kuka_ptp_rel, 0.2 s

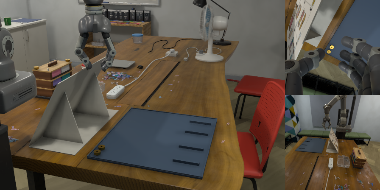R joints -11 -12 -58 132 -29 65 5, 270 -267 301, 1 1 -100, 47 -88 0, 30, tips 0 -28 176, 30 26 178, 0 26 178, -30 26 178. Torso joints 752. Base. Camera -765 -787 609, 89 30 -35, 32 -95 0

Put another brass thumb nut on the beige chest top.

PTP_REL {A1 5.09, A2 3.26, A3 -3.39, A4 2.49, A5 4.31, A6 -5.80, A7 -13.92}
GRIP(31.0)
